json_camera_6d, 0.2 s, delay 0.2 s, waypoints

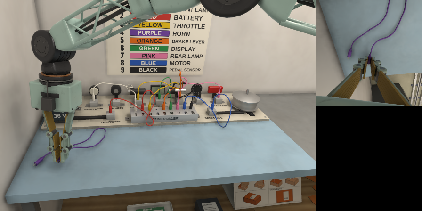R -315 155 734, -9 94 33, 99 12 -5, 11. Base. Camera 1414, 6 -87 -49
{"arm": {"position": [-0.315, 0.155, 0.734], "rotation": [0.088, -0.317, 0.944, 0.992, 0.117, -0.053], "gripper": 0.011}, "base": [0.000, 0.000, 0.000]}

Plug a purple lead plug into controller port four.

{"arm": {"position": [-0.257, 0.156, 0.737], "rotation": [-0.219, -0.328, 0.919, 0.975, -0.053, 0.214], "gripper": 0.000}, "base": [-0.001, 0.000, 0.000]}
